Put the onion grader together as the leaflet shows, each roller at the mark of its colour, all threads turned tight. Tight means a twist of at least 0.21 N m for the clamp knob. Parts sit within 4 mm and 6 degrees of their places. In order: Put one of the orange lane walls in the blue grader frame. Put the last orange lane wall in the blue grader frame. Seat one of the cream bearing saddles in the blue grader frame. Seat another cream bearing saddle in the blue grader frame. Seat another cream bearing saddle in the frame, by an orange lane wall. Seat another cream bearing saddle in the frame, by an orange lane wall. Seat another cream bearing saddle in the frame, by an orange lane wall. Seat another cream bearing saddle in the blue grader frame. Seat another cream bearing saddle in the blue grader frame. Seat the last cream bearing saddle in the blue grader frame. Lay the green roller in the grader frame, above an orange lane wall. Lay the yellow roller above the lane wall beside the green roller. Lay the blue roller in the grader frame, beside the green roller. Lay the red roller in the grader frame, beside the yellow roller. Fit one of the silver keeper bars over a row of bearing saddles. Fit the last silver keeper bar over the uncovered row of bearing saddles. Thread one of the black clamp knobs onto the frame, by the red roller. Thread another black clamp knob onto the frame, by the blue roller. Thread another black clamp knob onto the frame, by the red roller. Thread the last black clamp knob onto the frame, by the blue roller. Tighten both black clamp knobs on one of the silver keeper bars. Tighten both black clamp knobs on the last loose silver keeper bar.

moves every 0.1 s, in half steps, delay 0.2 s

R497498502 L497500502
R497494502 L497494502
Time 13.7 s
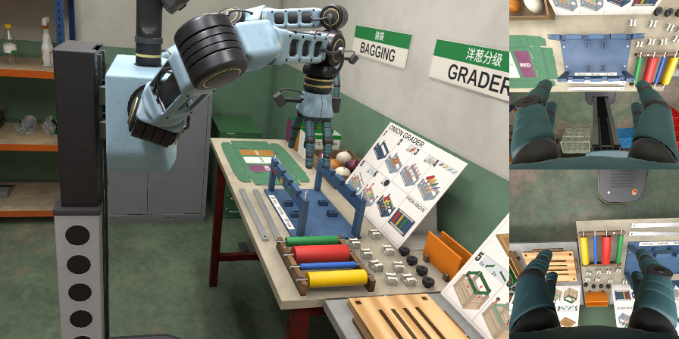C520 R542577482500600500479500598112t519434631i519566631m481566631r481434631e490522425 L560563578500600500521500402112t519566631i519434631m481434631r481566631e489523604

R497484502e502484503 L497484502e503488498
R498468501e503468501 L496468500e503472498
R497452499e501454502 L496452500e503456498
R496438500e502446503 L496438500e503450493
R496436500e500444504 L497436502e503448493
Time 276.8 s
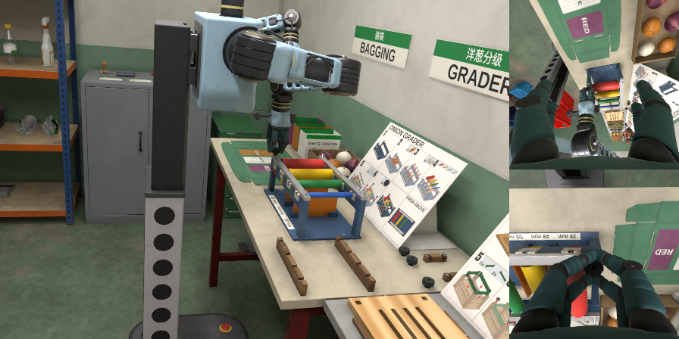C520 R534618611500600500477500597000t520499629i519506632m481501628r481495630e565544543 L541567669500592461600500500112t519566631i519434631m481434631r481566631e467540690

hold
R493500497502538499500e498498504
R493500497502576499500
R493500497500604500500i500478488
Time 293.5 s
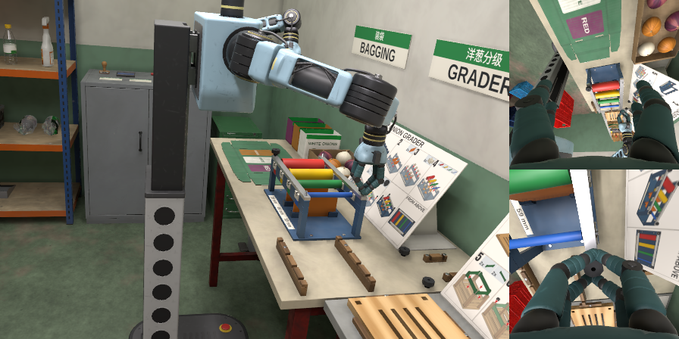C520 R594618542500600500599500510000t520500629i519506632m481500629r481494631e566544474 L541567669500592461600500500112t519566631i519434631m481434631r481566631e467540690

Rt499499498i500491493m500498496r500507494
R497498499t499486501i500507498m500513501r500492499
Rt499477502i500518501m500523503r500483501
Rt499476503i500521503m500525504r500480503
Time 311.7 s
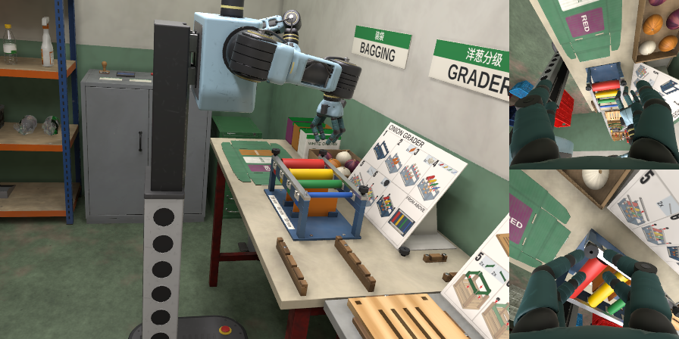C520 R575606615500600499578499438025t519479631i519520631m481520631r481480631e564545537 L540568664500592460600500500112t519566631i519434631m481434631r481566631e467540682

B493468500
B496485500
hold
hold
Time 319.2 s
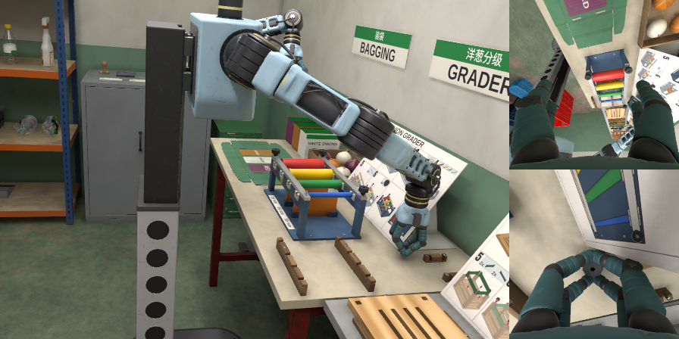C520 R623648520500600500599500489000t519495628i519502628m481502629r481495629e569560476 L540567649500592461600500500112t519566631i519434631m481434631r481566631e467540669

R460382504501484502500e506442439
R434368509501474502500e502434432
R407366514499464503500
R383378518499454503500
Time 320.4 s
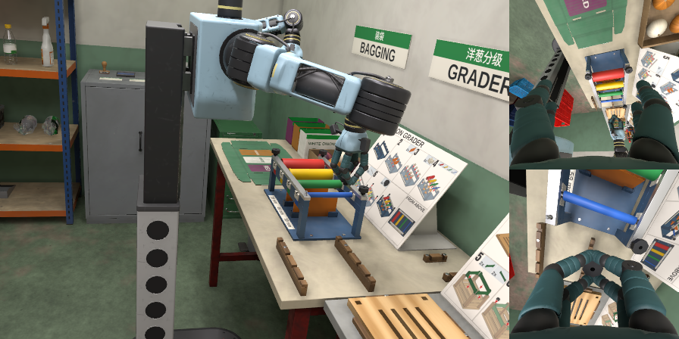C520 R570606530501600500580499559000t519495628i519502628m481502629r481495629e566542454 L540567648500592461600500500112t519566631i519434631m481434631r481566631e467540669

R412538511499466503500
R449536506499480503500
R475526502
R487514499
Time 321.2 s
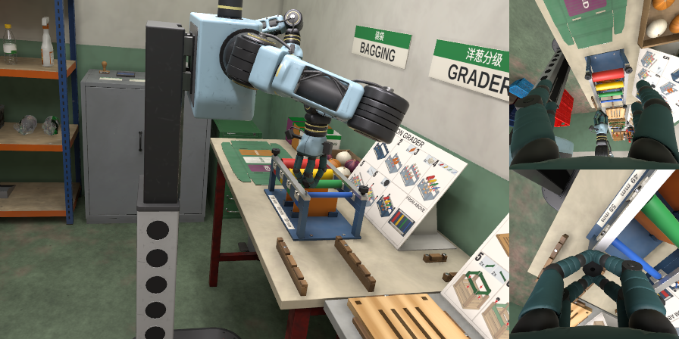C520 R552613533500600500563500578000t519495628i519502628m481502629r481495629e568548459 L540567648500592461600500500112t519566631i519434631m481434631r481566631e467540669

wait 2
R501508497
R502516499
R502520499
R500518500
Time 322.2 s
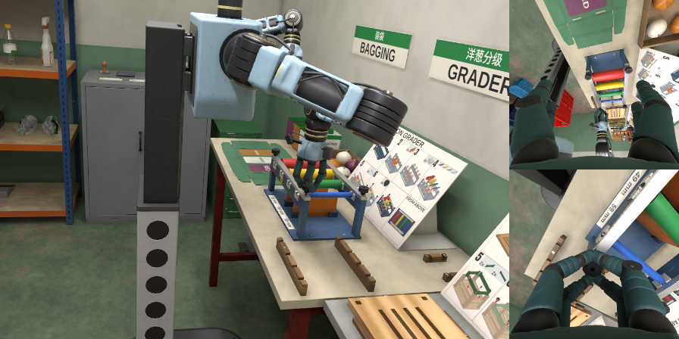C520 R552617533499600500563500578000t519495628i519502628m481502629r481495629e568549459 L540567648500592461600500500112t519566631i519434631m481434631r481566631e467540669

R498508497
R498516497
R498516497
hold
hold
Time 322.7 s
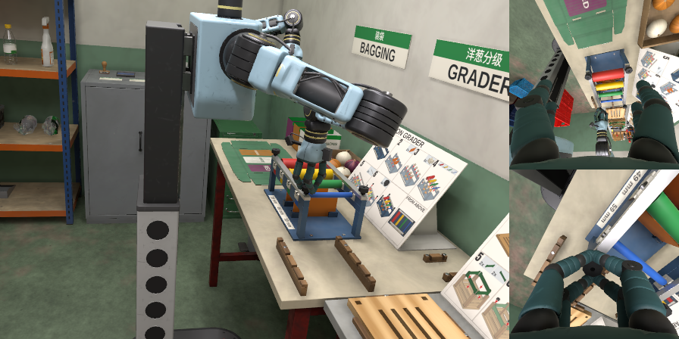C520 R552618533499600500563500578000t519495628i519502628m481502628r481496629e567550459 L540567649500592461600500500112t519566631i519434631m481434631r481566631e467540669

hold
R500508496500538500500
R500508496500576500500e496510498
R500506496500604500500e492518495
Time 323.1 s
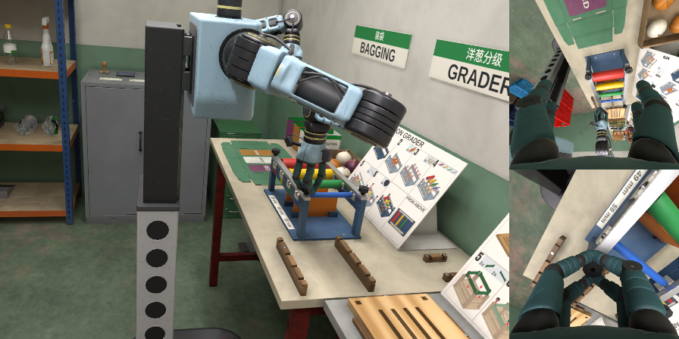C520 R552618533500600500564500577000t519495628i519502628m481502628r481496629e567550459 L540567649500592461600500500112t519566631i519434631m481434631r481566631e467540669

R500506496500616500500
R498506497500618500500
R498508497500620500500
R499506498500620500500e488526496
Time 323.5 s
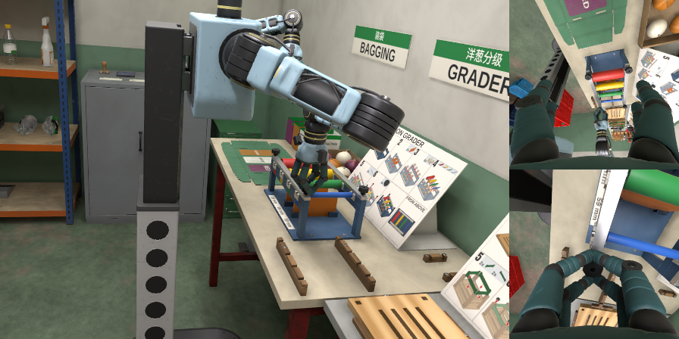C520 R552618533500600500595500531000t519495628i519501628m481502628r481496629e566553458 L540567648500592461600500500112t519566631i519434631m481434631r481566631e467540669

R499506498500622500500
R499506498500620500500
R499506498500614500500
R500506500500582500500e493516500
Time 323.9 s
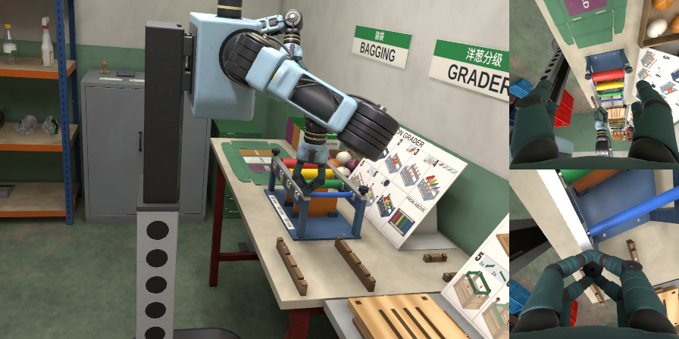C520 R552618533499600500594500465000t519495628i519501628m481502628r481496629e564557457 L540567648500592461600500500112t519566631i519434631m481434631r481566631e467540669

R500506500500548500500
hold
hold
hold
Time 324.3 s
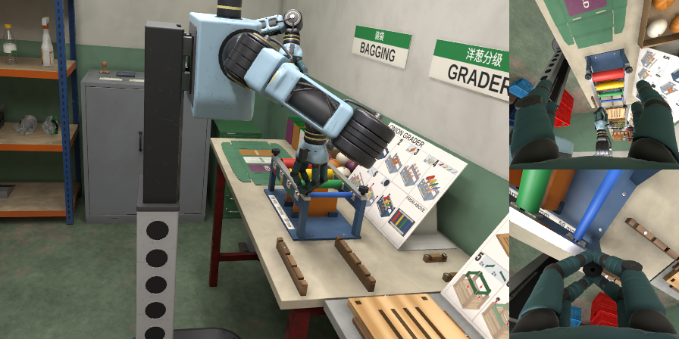C520 R552618533499600500569501428000t519495628i519501628m481502628r481496628e563559457 L540567648500592461600500500112t519566631i519434631m481434631r481566631e467540669

hold
R499500498500500500500
hold
hold
hold
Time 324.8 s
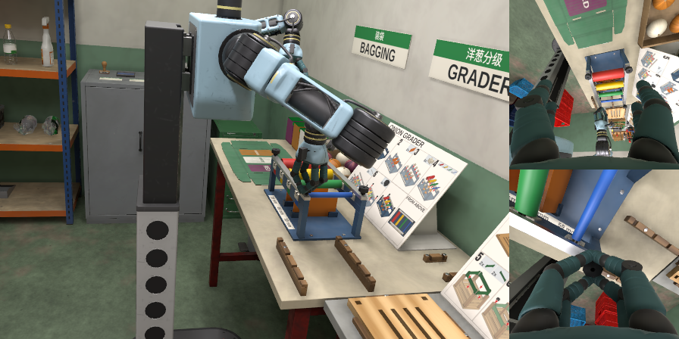C520 R552618533499600500569501428000t519495628i519501628m481502628r481496629e563559457 L540567648500592461600500500112t519566631i519434631m481434631r481566631e467540669

R499500498
hold
Rt499506497i500488493m500488493r500513493
Rt499505497i500489493m500489493r500512493
hold
Rt499505497i500490493m500490493r500511493
Rt499504497i500491493
Rt499503497i500492493m500491493r500510493
Ri500492494m500492494r500509494 Lt500495500i500505500m500505500r500495500
R499498498t499498500i500499498m500498497r500502497 Lt500488500i500512500m500512500r500488500
Rt500488503i500513503m500512502r500489502 Lt500488500i500512500m500512500r500488500
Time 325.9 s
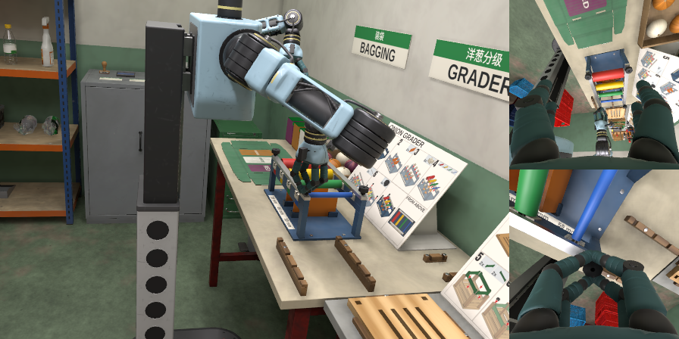C520 R552619533499600500569501428000t519494627i519502627m481503627r481496628e563559457 L540567648500592461600500500112t519566631i519434631m481434631r481566631e467540669

Rt500480504i500523504m500522504r500479504 Lt500489500i500511500m500511500r500489500
Rt500481503i500524504m500524504r500478504 Lt500489500i500511500m500511500r500489500
Rt500490502m500516503 Lt500489500i500511500m500511500r500489500
Rt500498501i500506501m500506501r500494501 Lt500489500i500511500m500511500r500489500
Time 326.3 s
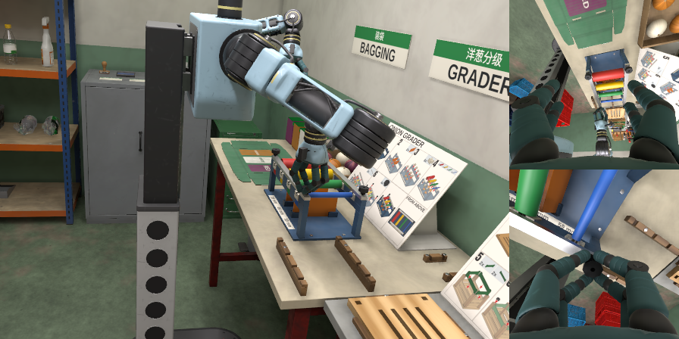C520 R552618533499600500569500428026t519477631i519519630m481519630r481480631e563559457 L540567648500592461600500500085t519550631i519449631m481449631r481551631e467540669

Rt500502500i500499500m500499500r500501500 Lt500489500i500511500m500511500r500489500
Rt499503500i500497500r500503500 Lt500489500i500511500m500511500r500489500
Rt499503500i500497500m500497500r500503500 Lt500488500i500511500m500511500r500489500
Rr500503500 Lt500488500i500512500m500512500r500488500
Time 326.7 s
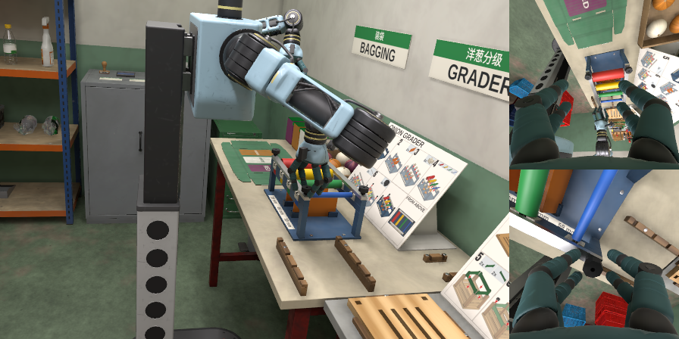C520 R552618533499600500569500428033t519476631i519524631m481525631r481475631e563559457 L540567648500592461600500500058t519536631i519461632m481461632r481539631e467540669

Rt500502500i500498500m500498500 Lt500488500i500512500m500512500r500488500
Rm500498500r500502500 Lt500489500i500513500m500513500r500487500
Lt500494500i500508500m500508500r500489500
Rt500501500i500499500r500501500 Lt500496499i500506499m500506499r500494499
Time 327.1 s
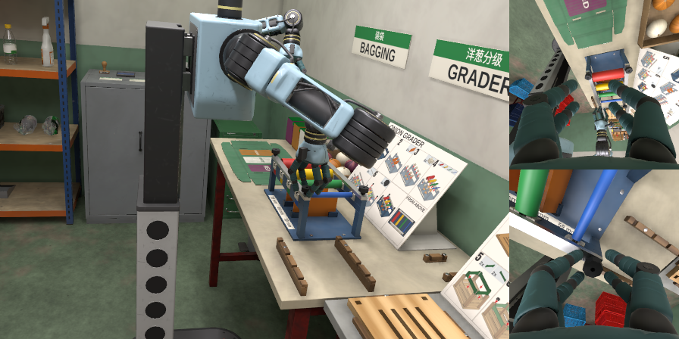C520 R552618533499600500569500428028t518478631i519522631m481523631r481478631e563559457 L540567648500592461600500500034t519523631i519473632m481473632r481527632e467540669

Ri500499500m500499500r500501500 Lt500497499i500504499m500504499r500496499
Lt500493498i500509497m500509497r500492497
Rt500501500i500499500m500499500r500501500 Lt500499499i500503499m500503499r500497499
Lt500496499i500507498m500507498r500493498
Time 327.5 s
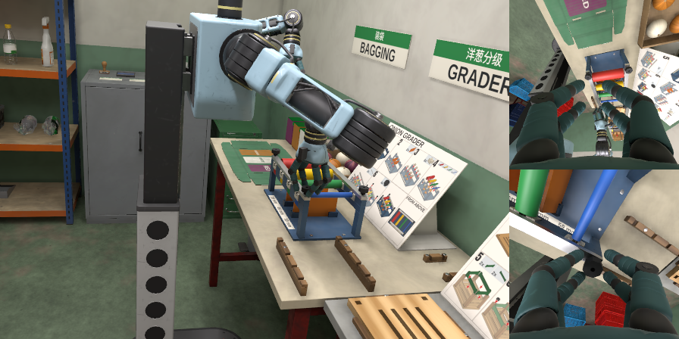C520 R552618533499600500569500428026t518479631i519521631m481521631r481479631e563559457 L540567648500592461600500500020t519517631i519481631m481481631r481519631e467540669

Lt500503501i500498501m500498501r500502501
R499498498 L498498497500498500500
R499484498500498500500 L505492492502490503500
R500468500499494498500 L513486487505478508500i500498501m500498501
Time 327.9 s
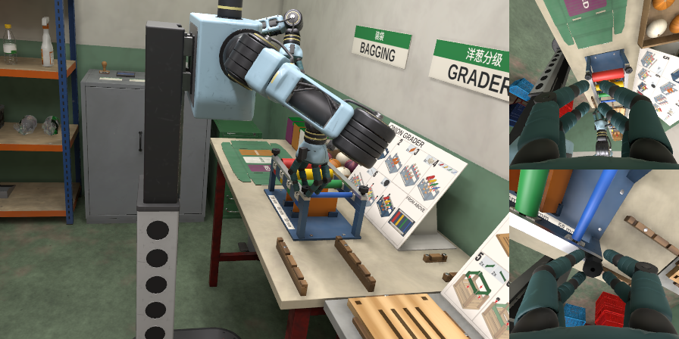C520 R552618533499600500569500428024t518480631i519521631m481520631r481480631e563559457 L540567648500592461600500500015t519516630i519484630m481484630r481515630e467540669

R506458501502476499500 L525494477509458518500
R512458504502456499500 L538508466513438525500
R521464503500430500500 L549526457516420528500
R524470504500410500500 L553540452517412530500
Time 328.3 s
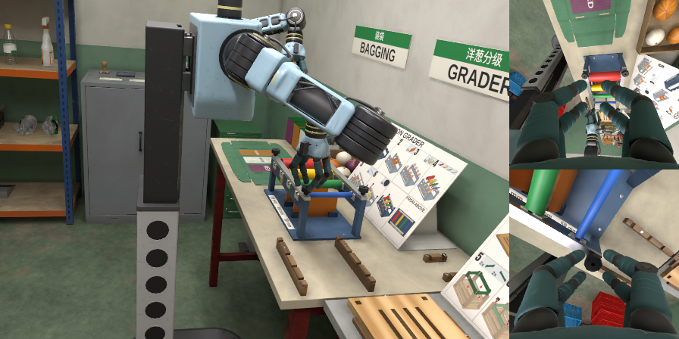C520 R553613533500600500577500436024t518480631i519520631m481520631r481480631e564557457 L544567646500594465598508520019t519517631i519482631m481482631r481517631e470536670

R527474504500398500500 L554552451517406527500
R528478506500394500500e514468507 L556560450518404524500
R529482505500392500500e513468506 L556566450518402521500
R529486505500392500500e512470507 L556568450519402519500e579466494
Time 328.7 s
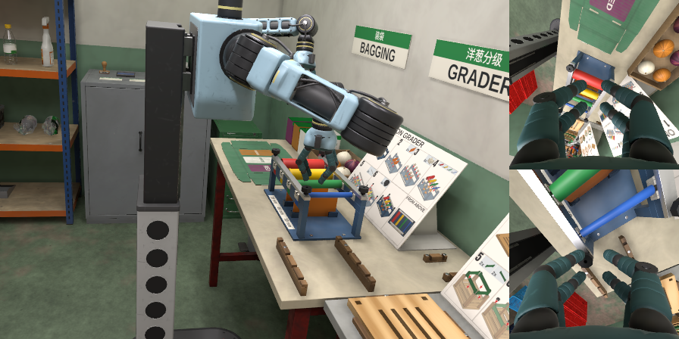C520 R558608534500600500599500484024t518480631i519520631m481520631r481480631e566552458 L553575638499597475572518567019t519517631i519482631m481482631r481517631e479528671

R529488505502390499500 L556574450518402517500
R530490507502390499500 L556578450519402514500
R529490505500390500500 L556582450519400511500
R529492505500392500500 L554588451520400509500e603492472
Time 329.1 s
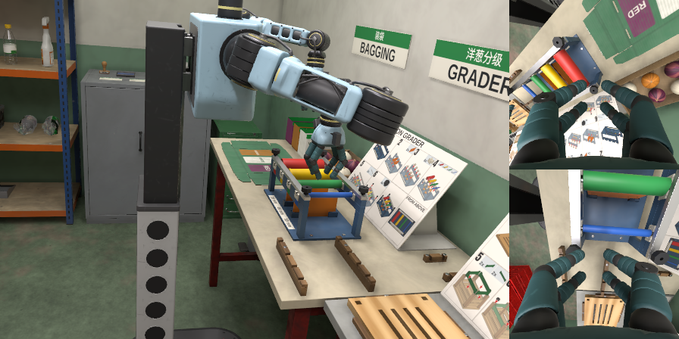C520 R563606535500600500589500545024t518480631i519520631m481520631r481480631e568548459 L563587631499599485524514596019t519517631i519482631m481482631r481517631e493523669

R529492505500392500500 L553594452518404505500e604508467
R528494506500392500500 L549598454517410504500
R529494508500390500500 L538590464513430501500
R529496508500390500500 L525576477509452499500
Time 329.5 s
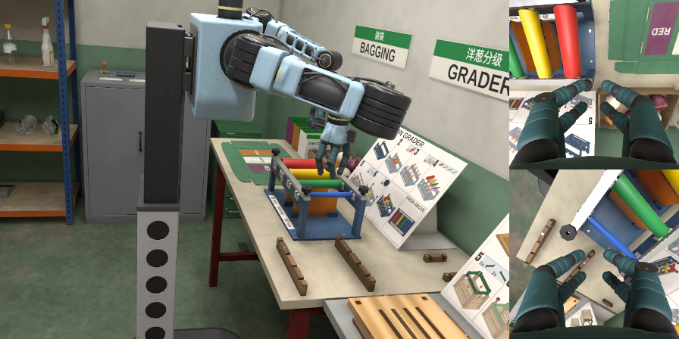C520 R568605537500600500547500589024t518480631i519520631m481520631r481480631e569545460 L572602623499600496469503595019t519517631i519482631m481482631r481517631e511522664

R528496506500390500500e506484510 L511550488
R528496506502392499500e506480510
R528498506502392499500 L499508498501496497500
R528498506502392499500
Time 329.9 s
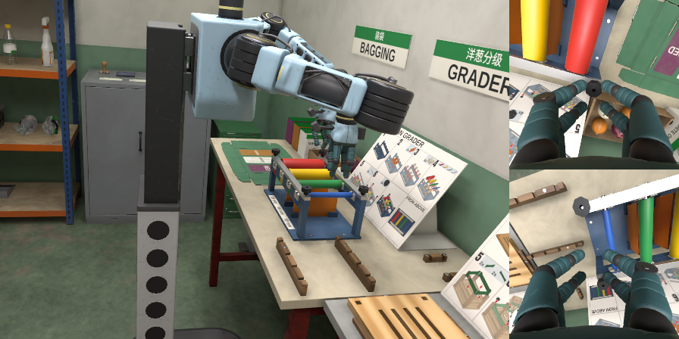C520 R573604538500600500486500599024t518480631i519520631m481520631r481480631e570543462 L575612620499600500450500587019t519517631i519482631m481482631r481517631e518525660

R530498507499390498500
R530500507499390498500
R530502507499390498500
R528502506500392500500
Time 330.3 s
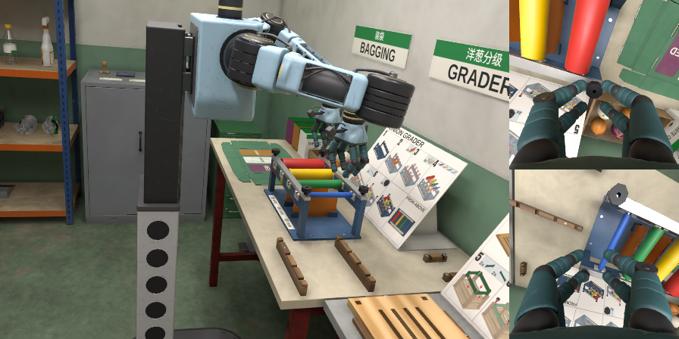C520 R578604539500600500431500572024t518480631i519520631m481520631r481480631e571541463 L575612620500600500449500586019t519517631i519482631m481482631r481517631e518525660

R528504506500392500500
R528504506500392500500e505492511
R528506506502390499500e505490511
R530506507502390499500
